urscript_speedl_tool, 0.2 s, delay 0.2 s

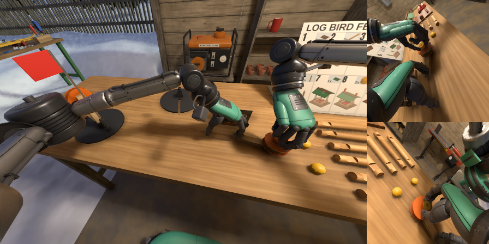R 264 301 210, 0 100 -2, 12 -2 -99, 21, tips 15 29 124, 24 65 125, 7 65 125, -10 40 66, -21 39 59. L 116 328 255, 2 100 0, -100 2 6, 87, tips 15 4 125, 24 -97 125, 6 -98 125, -10 -40 66, -21 -40 59. Base. Head 11 30. Camera 355, -4 72 69, 100 6 0

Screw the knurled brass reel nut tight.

speedl(in_tool([0.004, -0.002, 0.003, 0.04, 0.02, 1.48]), a=5) # right
rq_move(255) # right
set_thumb([-0.004, -0.015, 0.022]) # right
set_index([0.000, 0.000, 0.000]) # right
set_middle([0.003, 0.005, 0.010]) # right
set_ring([0.000, 0.000, -0.013]) # right
set_little([0.004, 0.000, -0.006]) # right
speedl(in_tool([0.000, 0.000, 0.000, 0.00, 0.00, 0.00]), a=5) # left
rq_move(25) # left
set_thumb([0.000, 0.000, 0.000]) # left
set_index([0.000, 0.000, 0.000]) # left
set_middle([0.000, 0.000, 0.000]) # left
set_ring([0.000, 0.000, 0.000]) # left
set_little([0.000, 0.000, 0.000]) # left
set_base([0.000, 0.000, 0.00])
set_head([0.00, 0.00])
